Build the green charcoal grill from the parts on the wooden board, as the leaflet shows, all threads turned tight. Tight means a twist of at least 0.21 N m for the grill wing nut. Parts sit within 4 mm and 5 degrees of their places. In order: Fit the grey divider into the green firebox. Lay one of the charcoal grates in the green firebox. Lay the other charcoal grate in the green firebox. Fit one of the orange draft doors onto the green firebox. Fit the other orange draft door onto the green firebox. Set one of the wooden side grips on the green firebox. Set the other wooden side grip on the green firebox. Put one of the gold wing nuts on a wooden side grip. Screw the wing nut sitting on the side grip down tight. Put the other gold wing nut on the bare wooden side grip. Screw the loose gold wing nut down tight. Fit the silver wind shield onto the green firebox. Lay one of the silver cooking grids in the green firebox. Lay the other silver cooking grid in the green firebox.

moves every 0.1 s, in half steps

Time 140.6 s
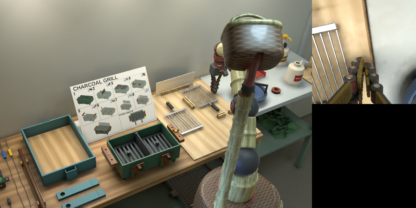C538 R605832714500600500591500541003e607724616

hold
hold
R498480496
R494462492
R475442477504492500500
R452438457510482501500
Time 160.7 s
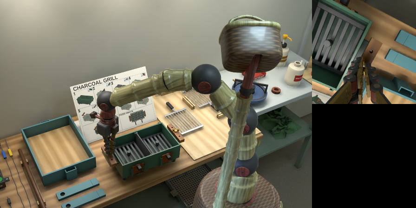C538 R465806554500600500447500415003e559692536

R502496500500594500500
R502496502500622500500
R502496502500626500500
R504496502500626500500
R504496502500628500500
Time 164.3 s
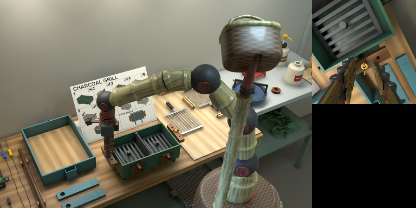C538 R465806554500600500513500401036e558692536

R504498498500376500500
R502496500500374500500
R502496500500372500500
R502496500500372500500
R504496498500374500500
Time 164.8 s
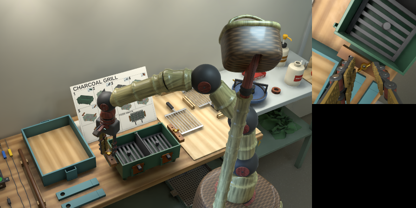C538 R465806554500600500594500466036e559692536

R504496500502374500500
R504496500502374500500
R502496500500374500500
R502498500500374500500
R502498500500372500500
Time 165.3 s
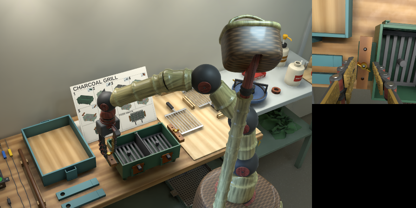C538 R465806554500600500574500568036e559692536

R504496500502372500500
R502494500502374500500
R504496498502374500500
R502498498500374500500
R502498500500372498500
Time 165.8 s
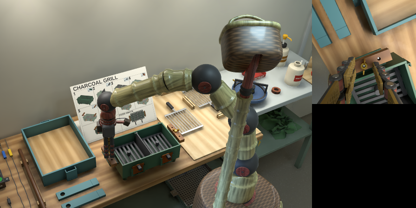C538 R465806554499600500473499596036e559692536

R502496502500372500500
R504496500502374500500
R504496498502374500500
R504496498500374500500
R502496500500372500500
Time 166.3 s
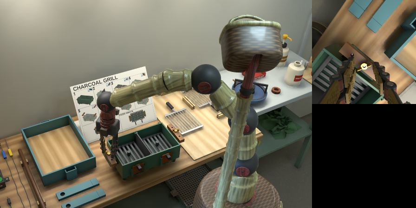C538 R465806554500600501402500520036e558692536

R502496502500372500500
R502496500502374500500
R504496498500374500500
R504496498500382500464
R504496500500422500500
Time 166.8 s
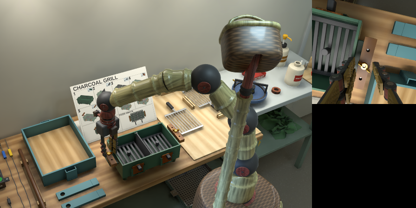C538 R465806554500600500437500423036e559692536

R502496500500466500500
Re490496501
hold
hold
hold
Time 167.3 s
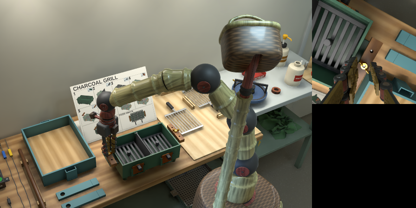C538 R465806554500600500449500414022e558692536

hold
hold
hold
hold
hold
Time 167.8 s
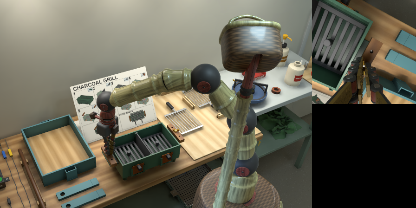C538 R465806554500600500449500414003e558692536

R504496500500508500500
R504496500500550502500
R504496500500594502500
R504496500500622500500
R504496500500626500500
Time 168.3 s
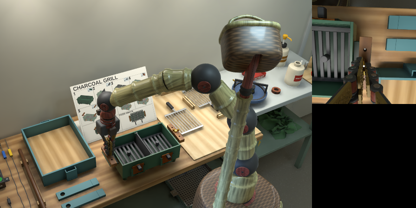C538 R465806554500600500412500452003e558691536

R504496500500628500500
R504496500500628500500
R504496500500628500500
R504498500500626500500
R504498500500626500500
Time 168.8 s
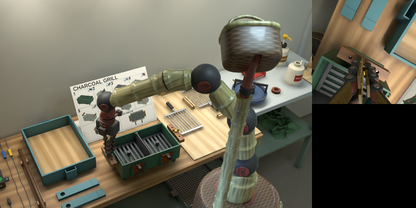C538 R465806554500600501417499556003e559691536

R504498500498628500500
R504498500498628500500
R504498500500628502500
R504498500500626502500
R504498500500626502500
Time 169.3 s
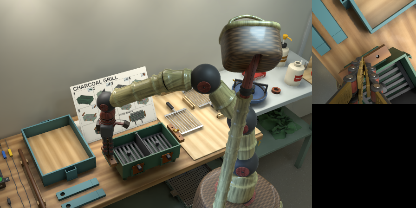C538 R465806554500600501513499599003e558692536

R504498500498628502500
R504498500500628500500
R504498500500628500500
R504498500500626500500
R504498500500628502500
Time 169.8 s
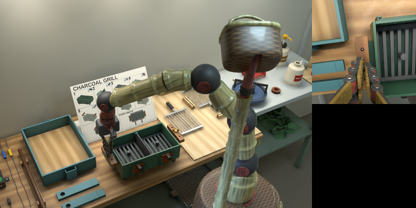C538 R465806554500600501594500534003e558692536

R504498500500628500500
R504498500500628500500
R504498500500626500500
R504498500500626502500
R504498500500628502500
